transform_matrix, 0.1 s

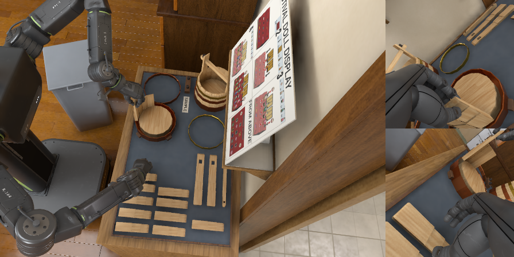R 517 -120 51, 16 1 -99, -4 100 0, 38, tips 13 14 105, 20 65 105, 5 65 105, -8 34 56, -18 32 50. L 461 118 168, 2 1 -100, -100 -2 -2, 3, tips 13 -30 104, 20 -45 105, 5 -46 105, -9 -36 47, -18 -35 43. Base. Camera 669 -495 1183, 2 46 -89, 99 8 6
right matrix: -0.987 -0.039 0.156 0.517 -0.038 0.999 0.008 -0.120 -0.156 0.002 -0.988 0.051; gripper: 0.038; thumb: 0.013 0.014 0.105; index: 0.020 0.065 0.105; middle: 0.005 0.065 0.105; ring: -0.008 0.034 0.056; little: -0.018 0.032 0.050
left matrix: 0.020 -1.000 0.016 0.461 -1.000 -0.020 0.014 0.118 -0.014 -0.017 -1.000 0.168; gripper: 0.003; thumb: 0.013 -0.030 0.104; index: 0.020 -0.045 0.105; middle: 0.005 -0.046 0.105; ring: -0.009 -0.036 0.047; little: -0.018 -0.035 0.043
base: 0.000 0.000 0.000

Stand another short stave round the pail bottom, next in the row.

right matrix: -0.987 -0.039 0.157 0.517 -0.039 0.999 0.008 -0.120 -0.157 0.002 -0.988 0.045; index: 0.020 0.064 0.105; middle: 0.005 0.064 0.105; little: -0.018 0.032 0.049
left matrix: 0.026 -0.999 0.030 0.461 -0.999 -0.025 0.031 0.121 -0.030 -0.031 -0.999 0.162; gripper: 0.000; thumb: 0.014 -0.041 0.100; index: 0.019 -0.039 0.103; middle: 0.005 -0.041 0.103; ring: -0.009 -0.036 0.046
